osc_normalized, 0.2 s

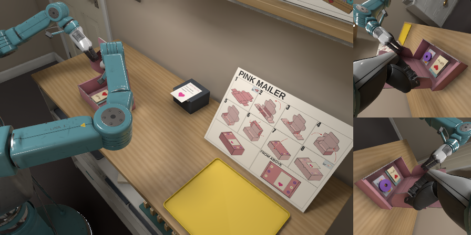R 572 -28 989, 36 -1 -93, 1 100 -1, 0, tips 16 32 123, 20 44 123, 4 43 123. L 577 156 990, 35 -1 -94, 4 100 1, 0, tips 16 -31 123, 21 -42 123, 5 -44 122. Base. Camera 157 -797 1630, 48 51 -71, 73 -69 0

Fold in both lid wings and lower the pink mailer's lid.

[-0.027, 0.001, -0.017, -0.003, -0.053, 0.000, 1.00, 0.000, 0.000, 0.000, 0.000, 0.000, 0.000, 0.000, 0.000, 0.000, -0.027, 0.002, -0.022, -0.003, -0.064, 0.001, 1.00, 0.000, 0.000, 0.000, 0.000, 0.000, 0.000, 0.000, 0.000, 0.000, 0.000, 0.000, 0.000]
